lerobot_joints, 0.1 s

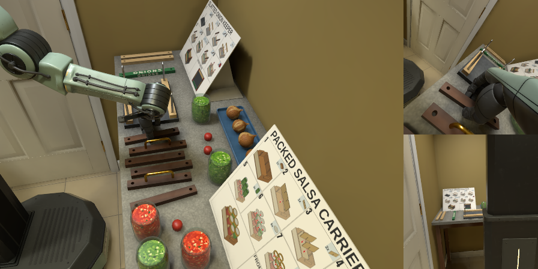R joints 15 31 48 33 -95 -117, 586 -27 19, 0 -1 -100, -18 98 -1, 23, tips 19 34 149, 31 76 150, 8 76 150, -13 48 80. Torso joints 828. Base. Camera 651 -786 711, 12 72 -68, 99 -14 2
{"j1.pos": 14.6, "j2.pos": 30.5, "j3.pos": 48.4, "j4.pos": 32.8, "j5.pos": -95.4, "j6.pos": -116.6, "grip.pos": 20, "thumb_x.pos": 19.3, "thumb_y.pos": 33.8, "thumb_z.pos": 149.2, "index_x.pos": 31.0, "index_y.pos": 76.0, "index_z.pos": 150.3, "middle_x.pos": 8.2, "middle_y.pos": 76.1, "middle_z.pos": 150.3, "ring_x.pos": -13.3, "ring_y.pos": 48.2, "ring_z.pos": 79.6, "t1.pos": 827.7, "forward.pos": 0.0, "left.pos": 0.0, "turn_left.pos": 0.0}

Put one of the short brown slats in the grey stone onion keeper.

{"j1.pos": 14.6, "j2.pos": 30.6, "j3.pos": 48.1, "j4.pos": 32.8, "j5.pos": -95.3, "j6.pos": -116.7, "grip.pos": 5, "thumb_x.pos": 22.3, "thumb_y.pos": 61.9, "thumb_z.pos": 139.1, "index_x.pos": 28.9, "index_y.pos": 64.0, "index_z.pos": 146.2, "middle_x.pos": 7.2, "middle_y.pos": 64.6, "middle_z.pos": 144.7, "ring_x.pos": -13.3, "ring_y.pos": 48.2, "ring_z.pos": 76.1, "t1.pos": 827.6, "forward.pos": 0.0, "left.pos": 0.0, "turn_left.pos": 0.0}
